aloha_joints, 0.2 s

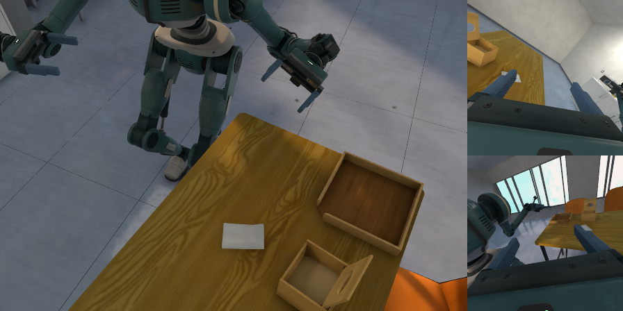R joints 47 22 -21 88 -58 88 -54, 450 -51 1060, -32 95 -7, 95 31 -2, 110. L joints -34 18 74 128 -69 63 -26, 282 470 996, 97 -23 -7, -18 -91 38, 108. Torso joints 323. Camera 990 650 1618, -58 -26 -77, -41 91 0
[-0.591, 0.307, 1.292, 2.240, -1.212, 1.095, -0.450, 0.99, 0.829, 0.382, -0.373, 1.536, -1.016, 1.540, -0.939, 1.00, 0.323]

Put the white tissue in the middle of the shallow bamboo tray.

[-0.593, 0.315, 1.252, 2.246, -1.273, 1.064, -0.439, 0.88, 0.829, 0.382, -0.373, 1.536, -1.017, 1.541, -0.939, 1.00, 0.323]
